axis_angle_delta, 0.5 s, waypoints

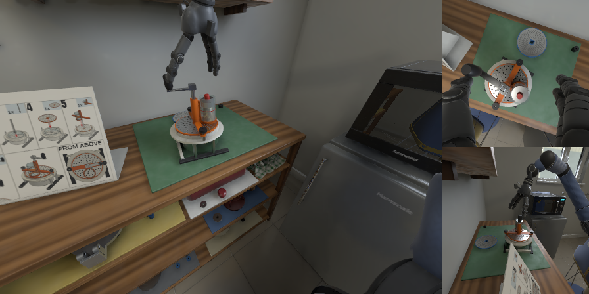R 700 -41 287, 28 20 -94, 58 -81 0, 152, tips 0 -95 175, 15 91 178, -15 90 178. Base. Camera 139 -20 388, 78 -15 -61, -20 -98 0

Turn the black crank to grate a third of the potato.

position: 8.7 -2.7 0.0; rotation: 0.63 -0.58 -0.52 0.7; gripper: 15.0; thumb: 0.0 0.2 0.1; index: 0.0 0.0 0.0; middle: 0.0 0.0 0.0
base: 0.0 0.0 0.0
